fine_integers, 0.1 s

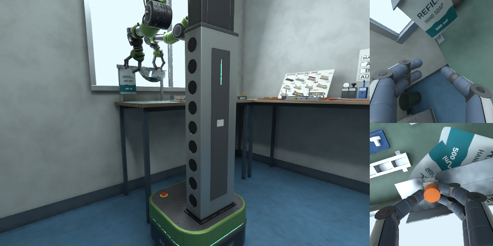R 661 -143 1107, 0 0 -100, 18 98 0, 18, tips 0 -18 144, 12 17 146, -12 15 146. L 464 182 1046, 73 15 -66, -39 -70 -59, 32, tips 0 25 146, 12 -24 147, -12 -24 147. Base. Camera -779 665 864, 79 -59 -15, -60 -80 -1
66092,-14285,110696,2774,31266,54,1763,0,-1826,14439,1152,1748,14587,-1151,1545,14583,46434,18237,104650,-23658,8842,-9616,3160,0,2514,14570,1152,-2354,14677,-1152,-2358,14679,0,0,0

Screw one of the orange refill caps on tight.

66115,-14213,110702,2500,31301,50,267,0,-1324,14239,1151,1399,14435,-1152,1245,14433,46465,18226,104641,-23663,8844,-9612,3127,0,2515,14575,1151,-2306,14602,-1151,-2408,14705,-6,9,1
